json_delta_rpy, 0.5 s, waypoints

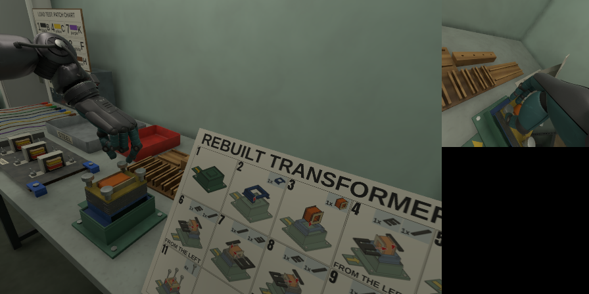R 741 -85 151, -1 0 -100, 42 -91 0, 28, tips 15 26 122, 24 69 123, 7 69 123, -9 32 78, -18 32 70. Base. Camera 463 -506 402, 79 45 -42, 53 -84 8

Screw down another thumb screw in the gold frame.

{"arm": {"position": {"x": -1.8, "y": -25.7, "z": 5.7}, "rotation": {"roll": 0.3, "pitch": -0.3, "yaw": 50.1}, "grip": 0.15, "thumb": {"thumb_x": 0.3, "thumb_y": 8.1, "thumb_z": -0.1}, "index": {"index_x": -0.5, "index_y": -6.9, "index_z": -0.3}, "middle": {"middle_x": 0.0, "middle_y": -9.0, "middle_z": 0.3}, "ring": {"ring_x": 0.0, "ring_y": -1.0, "ring_z": 0.0}, "little": {"little_x": 0.0, "little_y": 0.0, "little_z": 1.0}}, "base": {"forward": 0.1, "left": 0.0, "turn_left": 0.0}}
